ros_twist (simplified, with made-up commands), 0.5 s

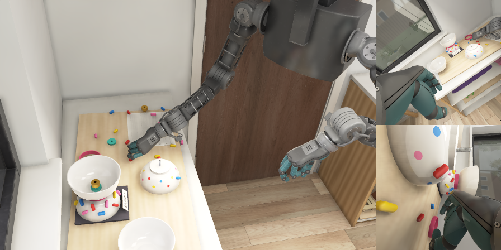R 579 -404 63, 28 -78 -56, 94 34 0, 24, tips 16 20 107, 16 74 108, 7 43 74, -10 40 66. L 518 241 313, 0 0 -100, -77 64 0, 40, tips 15 -19 125, 23 -74 125, 6 -74 125, -10 -40 66. Base. Camera 1408 492 1183, -62 -46 -63, -62 78 4

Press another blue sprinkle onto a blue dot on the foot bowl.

right_twist: {linear: {x: -0.009, y: -0.014, z: 0.044}, angular: {x: 0.06, y: 0.08, z: -0.03}}
right_gripper: {position: 0.020}
right_thumb: {thumb_x: 0.000, thumb_y: 0.006, thumb_z: -0.002}
right_index: {index_x: 0.000, index_y: -0.004, index_z: 0.000}
right_middle: {middle_x: 0.000, middle_y: 0.000, middle_z: 0.000}
right_ring: {ring_x: 0.000, ring_y: 0.000, ring_z: -0.002}
left_twist: {linear: {x: 0.000, y: 0.000, z: 0.000}, angular: {x: 0.00, y: 0.00, z: 0.00}}
left_gripper: {position: 0.040}
left_thumb: {thumb_x: 0.000, thumb_y: 0.000, thumb_z: 0.000}
left_index: {index_x: 0.000, index_y: 0.000, index_z: 0.000}
left_middle: {middle_x: 0.000, middle_y: 0.000, middle_z: 0.000}
left_ring: {ring_x: 0.000, ring_y: 0.000, ring_z: 0.000}
cmd_vel: {linear: {x: 0.000, y: 0.000}, angular: {z: 0.000}}
